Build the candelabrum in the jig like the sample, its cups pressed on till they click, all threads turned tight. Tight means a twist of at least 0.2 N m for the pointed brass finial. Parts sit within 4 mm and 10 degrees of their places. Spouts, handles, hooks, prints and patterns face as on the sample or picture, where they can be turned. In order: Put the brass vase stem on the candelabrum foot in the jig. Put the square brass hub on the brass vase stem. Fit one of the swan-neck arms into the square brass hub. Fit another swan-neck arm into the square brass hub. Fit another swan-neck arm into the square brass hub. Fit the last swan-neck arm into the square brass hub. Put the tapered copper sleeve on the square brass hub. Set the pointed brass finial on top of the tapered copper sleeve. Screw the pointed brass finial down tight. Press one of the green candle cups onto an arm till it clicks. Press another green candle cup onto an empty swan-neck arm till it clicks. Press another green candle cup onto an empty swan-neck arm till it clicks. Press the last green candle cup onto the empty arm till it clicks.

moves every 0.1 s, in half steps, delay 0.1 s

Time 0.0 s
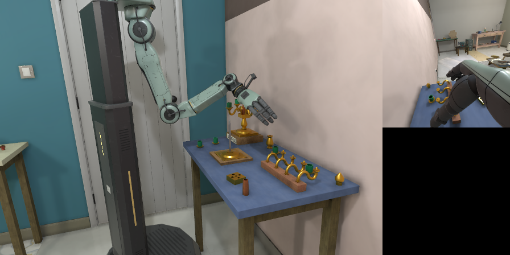C514 R585556510566573483484491402115t519487648i527625649m505626650r484626645e471555548

hold
R497488514501496501500
R491468535501490504500
R485448555502484509500
R480438567502480511500
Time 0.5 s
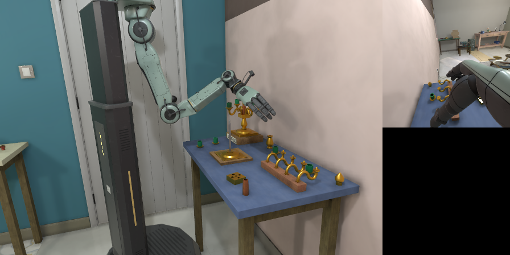C514 R584552515565575486490491401115t519487648i527625649m505626650r484626645e471555549

R483440567501480510500
R488446558502484509500
R493464537503490506500
R497486514
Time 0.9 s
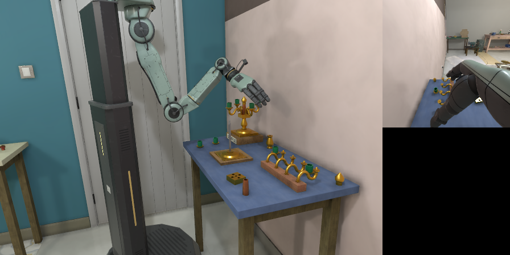C514 R580539529560580496503492400115t519487648i527625649m505626650r484626645e475553552

hold
hold
hold
Ri498500500m500490500r500497500
Ri496500500m500464493r500471500
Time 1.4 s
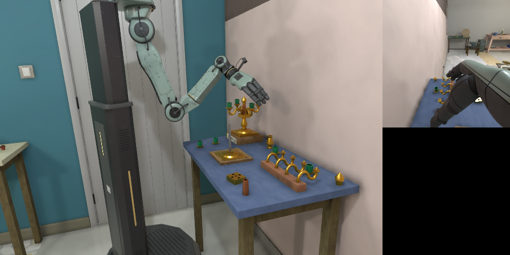C514 R580539529560580496504492400115t519487648i527625649m505625650r484626645e476553552

Ri494500499m501438469r501436480
Ri494500499m502443451r502432450
Rm504467451r503457443
Rr502486461
